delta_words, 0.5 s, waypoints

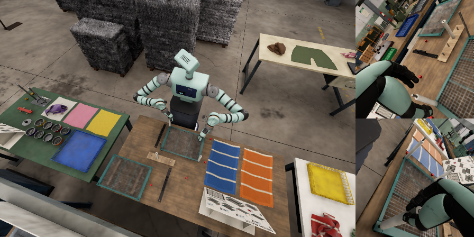R -45 1168 723, 0 100 -1, 81 0 -58, 6, tips 13 29 104, 17 45 104, 2 52 104. L 214 1052 484, 0 100 0, 61 0 79, 46, tips 12 -10 105, 18 -69 105, 3 -68 105. Base. Camera 2125, 2 85 53, 100 -2 0

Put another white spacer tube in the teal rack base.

R down 10 close 6t500516494i500495498m502489494 L right 0 open 1t500500500i500499500m500499500 B500500500
